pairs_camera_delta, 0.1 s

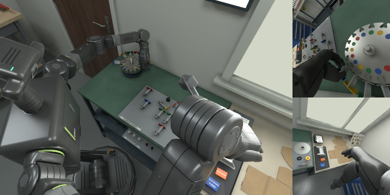R 181 123 406, 1 59 80, 98 -19 12, 96, tips 15 -12 123, 21 106 124, 4 106 125, -13 107 122, -28 104 102. L -7 -237 1231, 26 36 90, 23 -92 30, 15, tips 15 -32 125, 23 -62 126, 6 -62 125, -10 -40 63, -21 -40 58. Base. Camera 943, -1 -59 -80

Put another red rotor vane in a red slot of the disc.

R: position x=+0 y=+0 z=+0 rotation rx=+0.1 ry=+0.0 rz=+0.0 | L: position x=+2 y=-2 z=-21 rotation rx=-0.1 ry=-1.0 rz=-1.2 grip=+1 thumb thumb_x=+0 thumb_y=+0 thumb_z=+0 index index_x=+0 index_y=+0 index_z=+0 middle middle_x=+0 middle_y=+0 middle_z=+0 ring ring_x=+0 ring_y=+0 ring_z=+2 little little_x=+0 little_y=+0 little_z=+1 | base forward=+0 left=+0 turn_left=+0.0
